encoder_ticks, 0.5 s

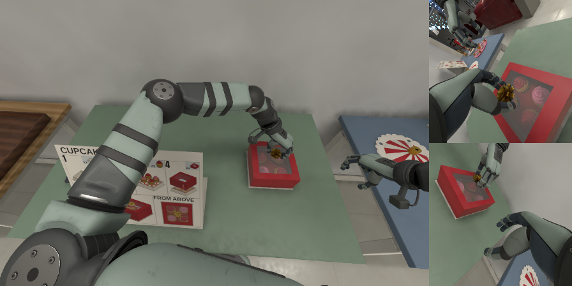R joints 114 88 79 122 64 -4 -83, 425 -334 189, 0 0 -100, 87 49 0, 50, tips 12 8 104, 20 71 105, 5 71 105, -8 34 55. L joints 102 1 67 70 34 -31 -101, 492 -124 131, 0 0 -100, 12 99 0, 36, tips 13 -14 105, 20 -63 106, 5 -63 106, -8 -34 54. Torso joints 786. Base. Head 14 55. Camera 125 15 658, 56 14 -82, 24 -97 0
3344,3050,2949,3435,2773,2007,1107,50,12,8,104,20,71,105,5,71,105,-8,34,55,3204,2056,2814,2843,2436,1698,904,36,13,-14,105,20,-63,106,5,-63,106,-8,-34,54,786,0,0,2048,2207,2673

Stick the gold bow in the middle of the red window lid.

3344,3051,2949,3436,2772,2008,1107,51,12,8,104,20,71,105,5,71,105,-8,34,55,3156,2038,2811,2800,2440,1704,866,33,13,-16,105,20,-62,106,5,-62,105,-8,-34,54,786,0,0,2048,2206,2671
